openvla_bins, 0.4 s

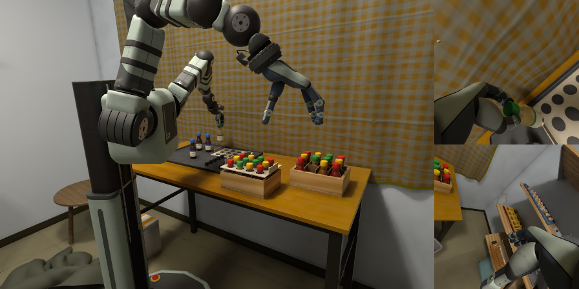R 148 -51 512, 4 96 26, 99 -1 -11, 81, tips 13 -10 103, 18 89 104, 3 90 105, -11 90 102. L 18 -117 1563, 5 96 27, -47 26 -84, 20, tips 13 -22 104, 20 -55 106, 6 -54 105, -8 -34 48. Base. Camera 472, -4 -96 -27

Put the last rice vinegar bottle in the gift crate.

128 128 128 128 128 128 255 128 128 128 128 128 128 128 128 128 128 128 128 168 133 65 129 153 136 18 128 128 128 128 128 128 128 128 128 127 127 127 128 128 128
